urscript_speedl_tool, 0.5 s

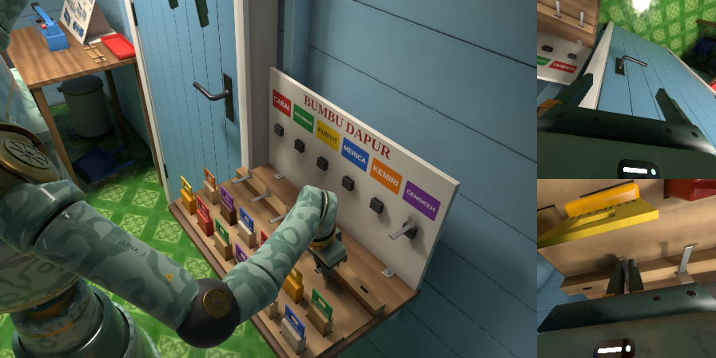R 124 741 578, 17 98 12, -56 0 83, 9. L -189 335 1014, 7 97 22, -69 -11 71, 110. Base. Camera 780, 0 64 77, 100 0 0

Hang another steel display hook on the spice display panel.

speedl(in_tool([-0.047, 0.000, -0.136, 0.00, 0.00, 0.00]), a=5) # right
rq_move(255) # right
speedl(in_tool([0.000, 0.000, 0.000, 0.00, 0.00, 0.00]), a=5) # left
rq_move(0) # left
set_base([0.000, 0.000, 0.000])
